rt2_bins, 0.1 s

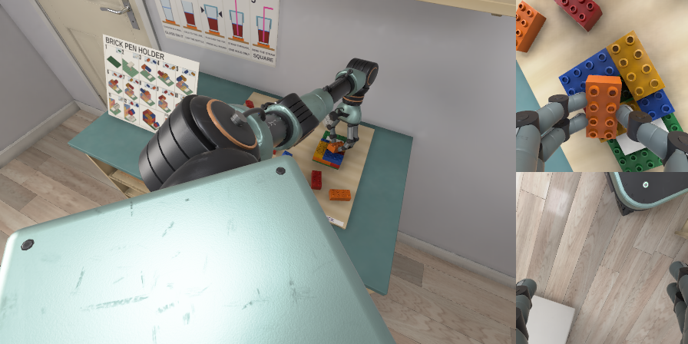R 249 -332 654, 0 0 -100, 34 94 0, 126, tips 0 -75 146, 12 74 147, -12 74 147. L 518 494 872, -17 -27 -95, -21 95 -23, 25, tips 0 22 144, 12 -21 146, -12 -20 146. Base. Head 71 55. Camera 76 68 1498, 19 53 -82, 94 -33 0

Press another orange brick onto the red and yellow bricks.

0 128 128 128 128 128 128 0 128 128 128 128 128 128 128 128 128 128 129 134 128 128 128 234 128 128 128 128 128 128 128 128 128 128 128 128 128 128
